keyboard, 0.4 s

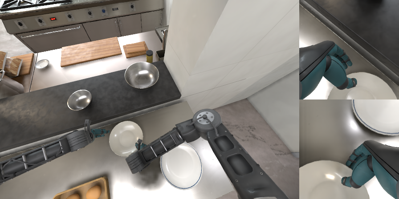R -63 765 51, -46 77 44, 81 57 -16, 32, tips 15 23 124, 21 70 126, 4 70 125, -12 70 121. L -284 704 128, 59 77 24, 81 -57 -15, 35, tips 15 -22 124, 21 -72 126, 4 -72 126, -13 -72 122. Base. Head 0 63. Camera 813, 0 89 45, 100 0 0

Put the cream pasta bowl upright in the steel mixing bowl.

R> d15 r25 w2 z4 thumb 0 -1 0 index 0 1 -1 middle 0 1 0 ring -1 1 0
